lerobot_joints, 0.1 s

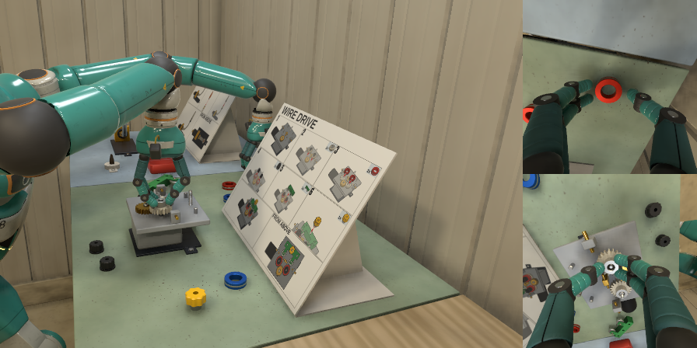R joints 118 38 -68 94 99 -98 -112, 464 14 108, -3 0 -100, -97 -25 3, 12, tips 0 -16 145, 12 14 147, -12 13 147. L joints 113 76 -103 54 -67 79 37, 601 494 22, -1 0 -100, 79 61 -1, 48, tips 0 33 146, 12 -32 147, -12 -32 147. Torso joints 391. Base. Camera 740 -748 444, -10 94 -33, 99 12 4
{"right_j1.pos": 118.2, "right_j2.pos": 38.1, "right_j3.pos": -67.7, "right_j4.pos": 94.0, "right_j5.pos": 99.0, "right_j6.pos": -98.2, "right_j7.pos": -111.7, "right_grip.pos": 9, "right_thumb_x.pos": 0.0, "right_thumb_y.pos": -15.6, "right_thumb_z.pos": 145.4, "right_index_x.pos": 11.5, "right_index_y.pos": 13.6, "right_index_z.pos": 146.7, "right_middle_x.pos": -11.5, "right_middle_y.pos": 13.3, "right_middle_z.pos": 146.7, "left_j1.pos": 113.3, "left_j2.pos": 75.6, "left_j3.pos": -102.8, "left_j4.pos": 54.2, "left_j5.pos": -66.6, "left_j6.pos": 78.7, "left_j7.pos": 36.6, "left_grip.pos": 38, "left_thumb_x.pos": 0.0, "left_thumb_y.pos": 33.0, "left_thumb_z.pos": 145.6, "left_index_x.pos": 11.5, "left_index_y.pos": -31.7, "left_index_z.pos": 146.8, "left_middle_x.pos": -11.5, "left_middle_y.pos": -31.7, "left_middle_z.pos": 146.7, "t1.pos": 390.9, "forward.pos": 0.0, "left.pos": 0.0, "turn_left.pos": 0.0}

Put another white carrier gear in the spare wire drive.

{"right_j1.pos": 117.8, "right_j2.pos": 37.9, "right_j3.pos": -67.9, "right_j4.pos": 94.2, "right_j5.pos": 98.5, "right_j6.pos": -97.9, "right_j7.pos": -111.5, "right_grip.pos": 0, "right_thumb_x.pos": 0.0, "right_thumb_y.pos": -5.1, "right_thumb_z.pos": 141.0, "right_index_x.pos": 11.5, "right_index_y.pos": 5.1, "right_index_z.pos": 143.1, "right_middle_x.pos": -11.5, "right_middle_y.pos": 5.3, "right_middle_z.pos": 143.1, "left_j1.pos": 113.3, "left_j2.pos": 75.6, "left_j3.pos": -102.8, "left_j4.pos": 54.2, "left_j5.pos": -66.6, "left_j6.pos": 78.7, "left_j7.pos": 36.6, "left_grip.pos": 38, "left_thumb_x.pos": 0.0, "left_thumb_y.pos": 33.1, "left_thumb_z.pos": 145.6, "left_index_x.pos": 11.5, "left_index_y.pos": -31.8, "left_index_z.pos": 146.7, "left_middle_x.pos": -11.5, "left_middle_y.pos": -31.9, "left_middle_z.pos": 146.7, "t1.pos": 390.9, "forward.pos": 0.0, "left.pos": -0.2, "turn_left.pos": 0.0}
